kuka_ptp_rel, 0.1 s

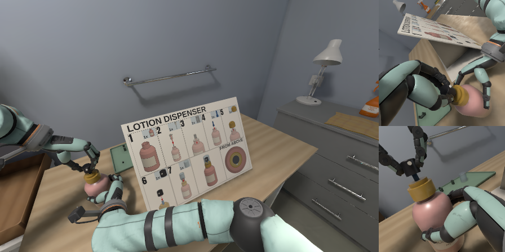R joints 96 -7 -84 75 158 73 -33, 459 348 62, 19 91 -36, 98 -19 4, 59, tips 16 4 104, 18 76 105, 4 76 105. L joints 87 114 -67 114 147 -65 -17, 462 352 163, -1 0 -100, -63 78 1, 14, tips 12 -26 104, 21 -52 105, 6 -52 105. Torso joints 136. Base. Camera 235 15 463, 83 12 -54, 13 -99 -3

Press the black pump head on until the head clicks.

R: PTP_REL {A1 -0.01, A2 0.02, A3 -0.02, A4 0.06, A5 -0.03, A6 0.04, A7 0.01}
R: GRIP(44.2)
L: PTP_REL {A1 0.02, A2 0.06, A3 0.04, A4 0.06, A5 0.03, A6 -0.05, A7 0.05}
L: GRIP(0.3)
